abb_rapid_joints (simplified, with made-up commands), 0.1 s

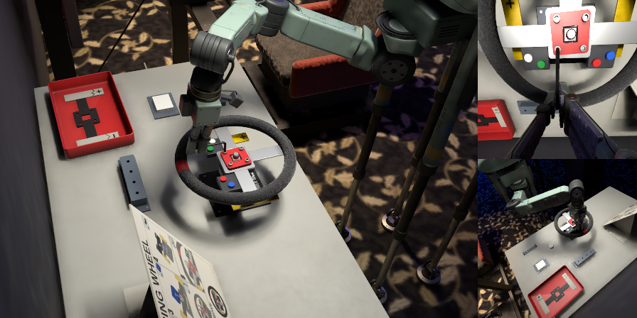R joints 27 108 -78 79 -82 101 -124, 805 134 1007, 14 -2 -99, 4 100 -1, 4. Torso joints 616. Base. Camera 1033 967 1844, -26 -65 -71, -94 33 4
MoveAbsJ [27.5,107.7,-78.1,78.8,-81.8,100.5,-123.9], v10, fine, tool0;
g_MoveTo 3.6;
Set_torso [616.2];
Set_base [0.0,0.0,0.0];

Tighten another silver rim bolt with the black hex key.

MoveAbsJ [29.1,108.9,-79.3,79.5,-80.9,101.7,-108.0], v100, fine, tool0;
g_MoveTo 0.0;
